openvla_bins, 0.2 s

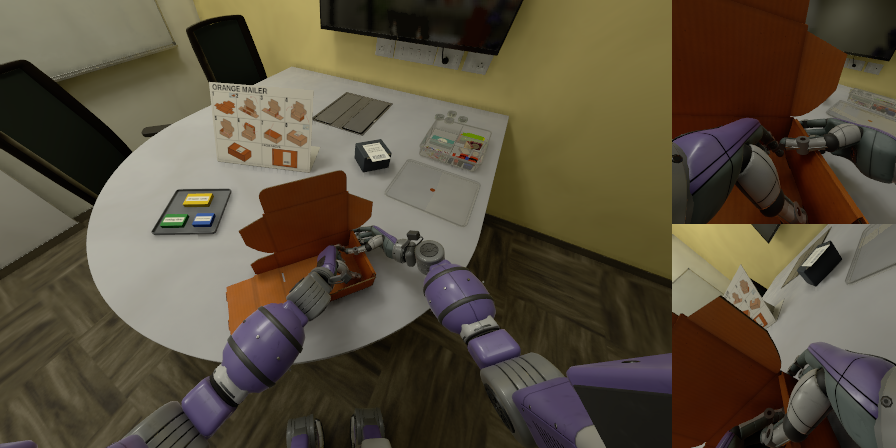R 40 52 658, -97 20 12, -1 -57 82, 48, tips 17 4 124, 15 91 126, 6 44 74, -10 40 66. L 43 111 652, 65 24 72, 36 74 -57, 51, tips 15 0 125, 15 -90 126, 7 -44 74, -10 -40 65. Base. Head -6 52. Camera 1361, 0 -62 -79

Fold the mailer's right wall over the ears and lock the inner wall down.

127 123 122 116 118 140 82 127 127 128 128 128 128 128 128 128 128 128 128 131 128 129 127 128 127 134 128 128 128 128 127 127 127 128 128 127 128 128 128 128 128 128 128
